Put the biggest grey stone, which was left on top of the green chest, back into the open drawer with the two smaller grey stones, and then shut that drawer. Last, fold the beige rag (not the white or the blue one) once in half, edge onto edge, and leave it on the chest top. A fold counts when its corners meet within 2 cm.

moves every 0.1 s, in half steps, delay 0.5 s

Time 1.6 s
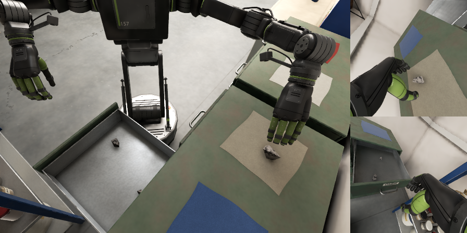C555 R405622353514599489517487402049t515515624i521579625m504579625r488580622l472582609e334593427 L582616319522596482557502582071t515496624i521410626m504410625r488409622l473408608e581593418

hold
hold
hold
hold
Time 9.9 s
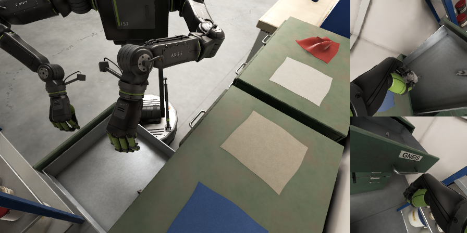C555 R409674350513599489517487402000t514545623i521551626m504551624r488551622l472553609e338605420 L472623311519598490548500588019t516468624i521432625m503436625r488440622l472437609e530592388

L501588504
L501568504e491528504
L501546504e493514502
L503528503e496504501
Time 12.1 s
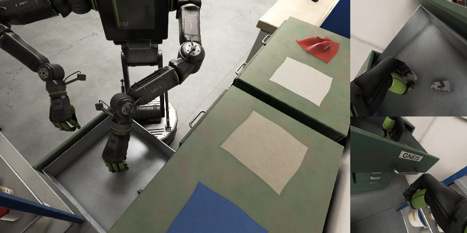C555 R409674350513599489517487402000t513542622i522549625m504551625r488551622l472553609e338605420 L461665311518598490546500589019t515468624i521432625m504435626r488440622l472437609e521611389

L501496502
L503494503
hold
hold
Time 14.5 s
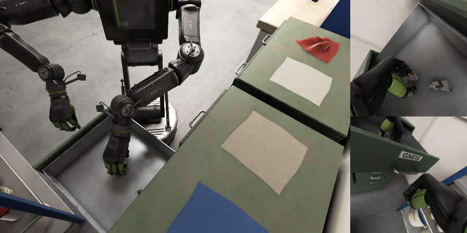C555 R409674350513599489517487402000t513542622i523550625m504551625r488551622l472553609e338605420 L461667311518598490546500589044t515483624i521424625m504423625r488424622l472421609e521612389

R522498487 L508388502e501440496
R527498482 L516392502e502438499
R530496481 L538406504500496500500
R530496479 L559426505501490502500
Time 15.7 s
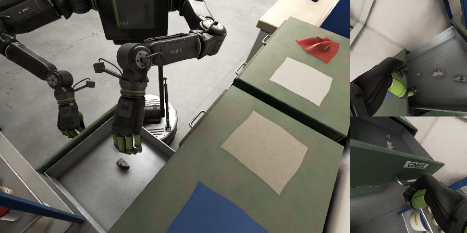C555 R420674341513599489515487402000t513541623i522548625m504549624r488551622l472553609e345610409 L478622313516598492530503595044t515483624i521424625m504423625r488423622l472421609e535590389

R569496452 L610498508500470508500
R571494451 L611498509498470508500
R572494449 L614498507498468506500
R573496449 L614498507500468506500e541498532
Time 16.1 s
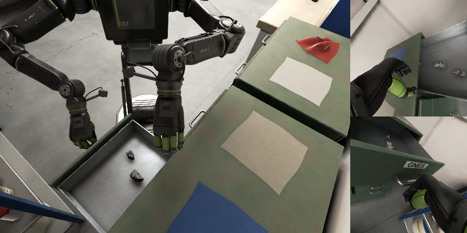C555 R434674330514598489515487402000t513541623i522548625m504549624r488551622l472553609e356613397 L503622313511599495506504600044t515483624i521424625m504423625r488423622l472421609e551591394

R572496449 L612498507500468508500e536496528
R571494451 L612496507498468508500e534500530
R569496452e582494470 L611498509498470508500e533502525
R566496453e585492477 L611498509498470508500e525500523
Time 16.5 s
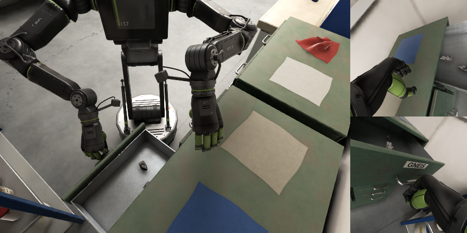C555 R447674320514598489515487402000t513541623i522548625m504549624r488551622l472553609e369615387 L526622315506600496482505598044t515483624i521424625m504423625r488423622l472421609e563593401

R561494458 L611496509498468506500e521496522
R550494466 L610502508500468506500
R535494476 L591500508500466508500
R524494486 L571504506498468508500
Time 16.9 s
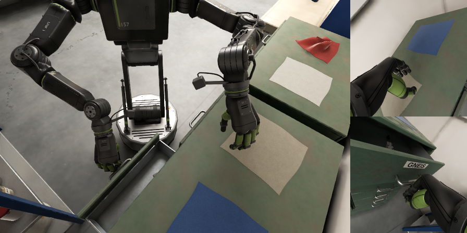C555 R462674308513599489515487402000t513541623i522548625m504549624r488551622l472553609e388616379 L552622316500600496457504590044t515483624i521424625m504423625r488423622l472421609e573593409

L559524505499480504500
L554542506
L536544505
L515532504
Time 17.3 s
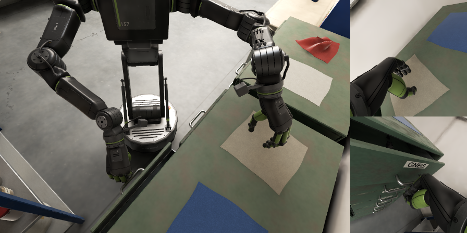C555 R471674302513599489515487402000t513540623i522548625m504549624r488551622l472553609e399616377 L573622317496600495439501579044t515483624i521424625m504423625r488423622l472421609e576593412

L499514502
hold
L498498501
hold
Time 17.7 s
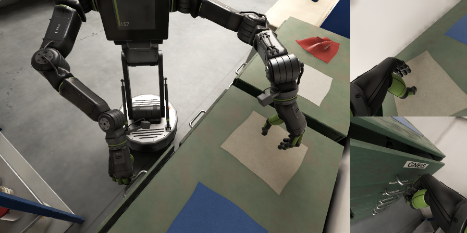C555 R472675300513598489515487402000t513540623i522548625m504549624r488551622l472553609e402616376 L585628318493600495430499571044t515483624i521424625m504423625r488423622l472421609e578595414

hold
hold
L498498501
L496500501
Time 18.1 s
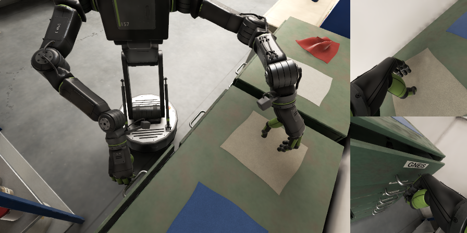C555 R472675300513598489515487402000t513540623i522548625m504549624r488551622l472553609e402616376 L586631318494600494430500571044t515483624i521424625m504423625r488423622l472421609e578597415

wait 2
Ri500502500
hold
R509494498
R512494495
R514494493
R514494493 L500498500
R514494493
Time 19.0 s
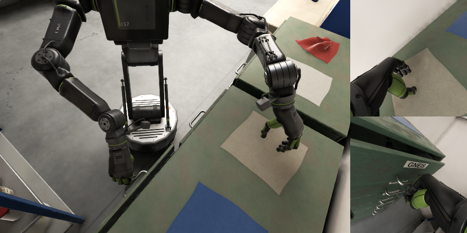C555 R472675300513598489515487402000t513540623i522548625m504549624r488551622l472553609e402616376 L586631318494600494430500571044t515483624i521424625m504423625r488423622l472421609e578597415

R514494493
R514494493
R514494493
R514494493
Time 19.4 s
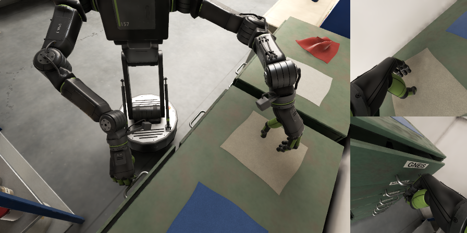C555 R474675299513598489515487402000t513540623i522548625m504549624r488551622l472553609e404616376 L586631318494600494430500571044t515483624i521424625m504423625r488423622l472421609e578597415

R514494493
R517494492
R519494491 L500500500
R500500500500500500500
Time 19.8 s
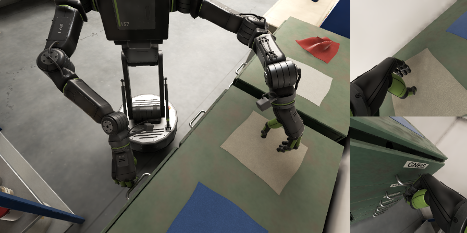C555 R475675298513598489515487402000t513540623i522548625m504549624r488551622l472553609e407616376 L586631317494600494430500571044t515483624i521424625m504423625r488423622l472421609e578597415

R499500502
Rt501503499
hold
R504494501 L499496504
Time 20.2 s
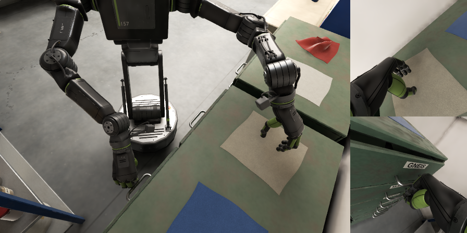C555 R476674297514598488514486402000t513539623i522547624m504546623r488551622l472553609e409616376 L585631318494600494430500571044t515483624i521424625m504423625r488423622l472421609e578597414

hold
R503492503
R493484511i501503501
R483472518
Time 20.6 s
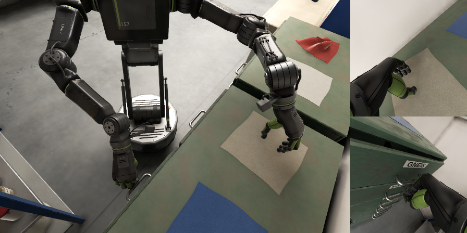C555 R476675297514598487513486402000t513540623i522547625m504548624r488551622l472553609e408616376 L586632317494600494430500571044t515483624i521424625m504423625r488423622l472421609e578597414

R469450531499494502500
R467430539499490502500 L495494505
R484412535498482501500
R507400527496474501500
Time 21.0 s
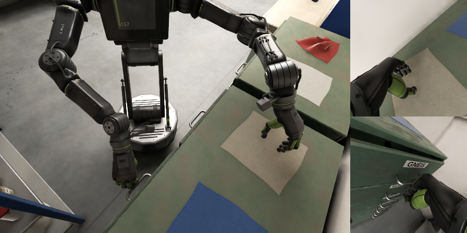C555 R476675297514598488513486402000t513540623i522547625m504549624r488551622l472553609e408616376 L586632317494600494430500571044t515483624i521424625m504423625r488423622l472421609e578597415

R522396520496470501500
R524396519496470501500i500501500
R522398520494472500500
R520404520494476500500
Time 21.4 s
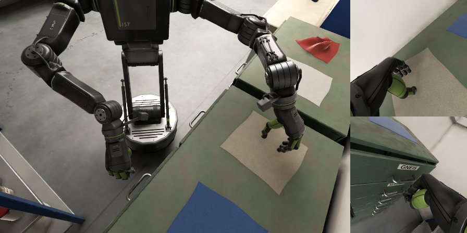C555 R471663303514598488518486403000t513541623i522549625m504552625r488551622l472553609e397611376 L586632317494600494430500571044t515483624i521424625m504423625r488423622l472421609e579597415

R512428516496482501500
R508454510498488501500
R503480505500494500500
R499492502
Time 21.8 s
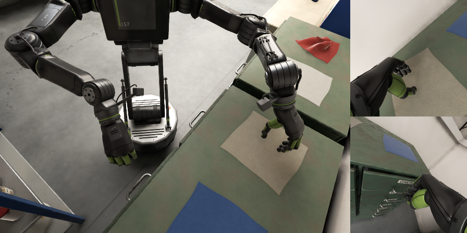C555 R476642307515598487539482410000t513541623i522548625m504552625r488551622l472553609e392601375 L586632317494600494430500571044t515483624i521424625m504423625r488423622l472421609e578597415

hold
hold
hold
hold
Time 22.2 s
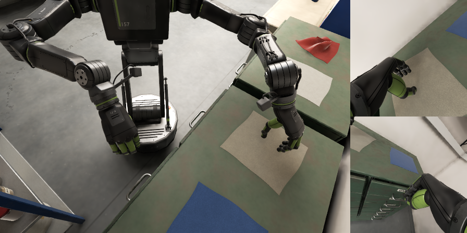C555 R479629310516598486549480415000t513541623i522548625m504552625r488551622l472553609e392593375 L586631317494600494430500571044t515483624i521424625m504423625r488423622l472421609e578597415

R495498503
R493498502
hold
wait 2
Li500499500m500501500
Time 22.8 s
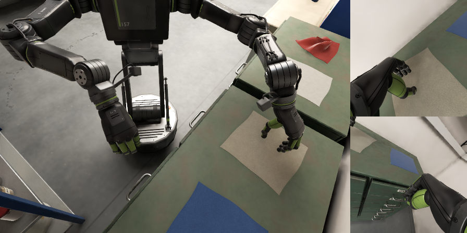C555 R479628310516598487549480415000t513541623i522548625m504552625r488551622l472553609e392593375 L586632317494600494430500571044t515483624i521424625m504423625r488423622l472421609e578597415

Lt500506501i499492501m500509497r500504499l501501500
Lt500516501i497482501m501522482r501522488l503514498
Lt500524500i495475499m502531463r502534469l506534484
Lt500523498i495479498m502524458r502531453l506539462
Lt500515497i497488497m501511468r502516460l504525457
Lm501502487r501503475l501508469
Lm500501494
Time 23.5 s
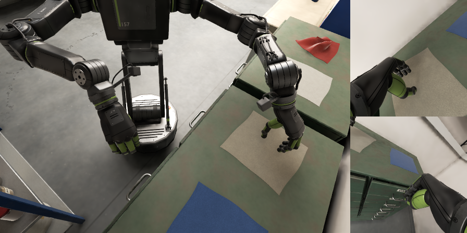C555 R478628310516598487549480415000t513541623i522548625m504552625r488551622l472553609e392593375 L586632317494600494430500571045t515484625i521422626m504425625r488424621l472421609e578597415

Lm500500497r500499496l501500497
Ri501503501 Ll501500498
Rt501498500i501507502m500499499 Ll501500498
Rt500485503i500523504m501492490r501496497l502498499
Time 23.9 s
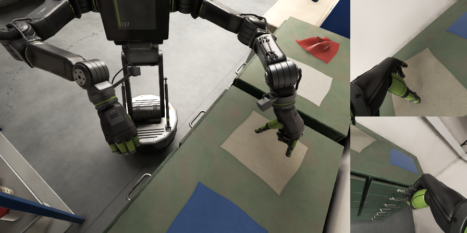C555 R478628310516598487549480415000t513541623i522548625m504552625r488551622l472553609e392593375 L586632317494600494430500571068t515510624i516396624m506457581r490461576l479462575e578597415

Rt499468504i499537504m502487471r503484478l507489490
Rt500452500i496550498m502491457r503484457l510482471 Ll500499499
Rt501460497i495541495m501499464r502492454l506487457
Rt502476497r500505468l500498462
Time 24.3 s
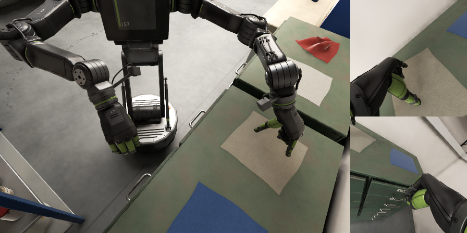C555 R478628310516598487549480415000t513541623i522548625m504552625r488551622l472553609e392593375 L586632317494600494430500571070t515512623i515397625m506457575r490460567l479462563e578597415

Rt501489497i496512496r499506486l498504479 Ll500500499
Rt501496499i498506498m500502496l499503493
Rt501499500l500500498
Rr500500499
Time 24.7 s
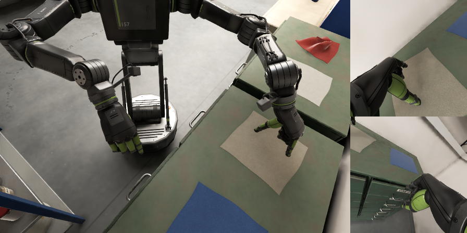C555 R478628310516598487549480415032t512512627i521581629m506538597r490536600l479541598e392593375 L586632317494600494430500571070t515512623i515397625m506457574r490460566l479462561e578597415

Rl500500499
Rt500501500i499500500
hold
hold
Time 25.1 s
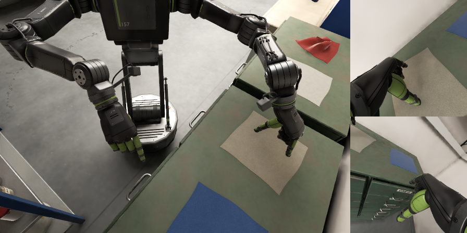C555 R478628310516598487549480415071t514487622i516603625m506542577r490540567l479539561e392593375 L586632317494600494430500571070t515512623i515397625m506457574r490460566l479461560e578597415

hold
hold
hold
hold
hold
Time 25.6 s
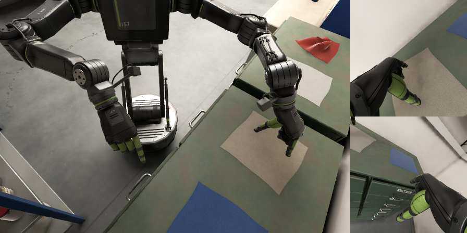C555 R478628310516598487549480415072t515488623i515606624m506543574r490540567l479539560e392593375 L586632317494600494430500571070t515512623i515396624m506457574r490460566l479461560e578597415

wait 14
R505498505502502499500t500508502i500495502 Lt500492502i499504501
R516498508505504497500t500518502i500488502 L495498503t500483502i499512501
R536496512508506494500 L495500503i500512500
R554494514513510491500t500512500i500487500 L497502503t500488500i500509500
R572494519518514486500t500503500i500490500 L499504502t500493499i500508499
R581494523519516484500i500499500 L497504503500498500500t500494500i500507501m500500499r500500499
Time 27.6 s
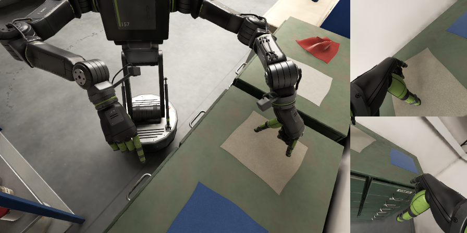C555 R478628310517598487549480415071t515488623i515606624m506543574r490540566l479539560e392593375 L586632317494600494430500571070t515512623i515396624m506457574r490460566l479461560e578597415

R585494524521518485500t501514499i501490500m500500499r500501498l500500499 L495504503t500498500i500503500m500499500
R583492524521518485500t500503500i500497500m500500499r500500499l501500500 L495504505t501492500i501506500m500500499
R574492524518514486500t501512499i501486499m500500499r500500499l500500499 L495504503t501484499i501514499m500500497r500500497l500500498
R561494520514512487500t499495500i499502500m500500501r500500501l501500500 L497502503t500496500i500504500m500501500r499500500l500499500
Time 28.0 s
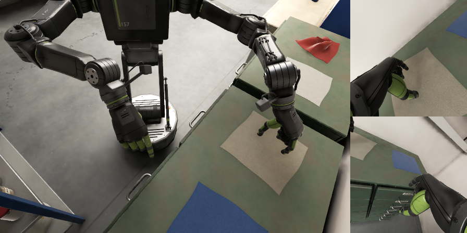C555 R488628312521598494543485411046t515506625i515590626m506543574r490540566l479539560e398593374 L586632317494600494430500571046t515495625i515410625m506457574r490460566l479461560e578597415

R542496513511510490500m500500501 L495500503t499506500i499495500m500500501r500500501
R525498509506506493500 Ll500500501
Rt500497500 L497498503i500494500
R499496504500500500500 Lt500503500
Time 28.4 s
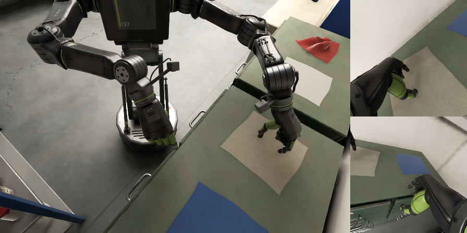C555 R507627317532595505530495405035t515513625i515583626m506544574r490540565l479539559e413593373 L586634318494600494429499571036t515488625i515417626m506456574r490460566l479461559e579598415

hold
hold
hold
hold
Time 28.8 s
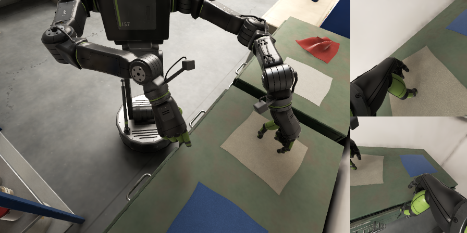C555 R516627320538592509524500403039t515509624i515584626m506543574r490540566l479539559e422593374 L585635318494600494429499571038t515490624i515416626m506456574r490460566l479461559e579598415

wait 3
L497500503
L497506503
L498510501
L496512501
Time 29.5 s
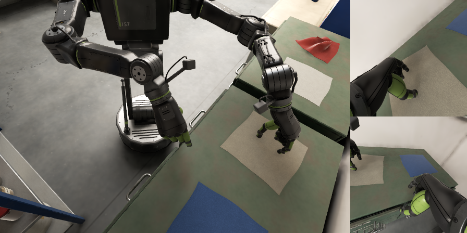C555 R516627320538592509524500403040t515509625i515585626m506543574r490540566l479539559e423593374 L585635318494600494429499571041t515491624i515415626m506456574r490460566l478461559e579598415

L496510501
L495506503
L497504503
L498504501
L498506501
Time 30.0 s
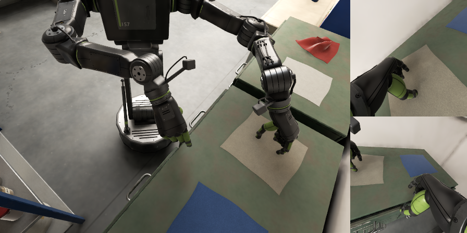C555 R516626320538592509524500403040t515509625i515585626m506543574r490540566l479539559e423593374 L585637318494600494429499571041t515491624i515415626m506456574r490460566l478461559e579599415

hold
R499500502
hold
L497508503
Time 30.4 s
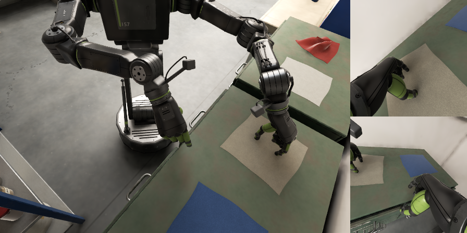C555 R516626320538592509524500403040t515509625i515585626m506543574r490540566l479539559e423593374 L585638318494600494429500571041t515491624i515415626m506456574r490460566l478461559e579600416

Lt501499500
hold
hold
L498506501
